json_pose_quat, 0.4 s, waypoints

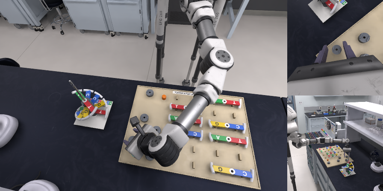R 842 -193 76, -31 -57 -76, -88 48 0, 49. Base. Camera 1009 -79 668, -52 -14 -84, -17 98 -6
{"arm": {"position": [0.842, -0.193, 0.076], "rotation": [0.298, 0.478, -0.807, 0.175], "gripper": 0.049}, "base": [0.000, 0.000, 0.000]}

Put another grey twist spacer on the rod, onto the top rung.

{"arm": {"position": [0.845, -0.192, 0.030]}}
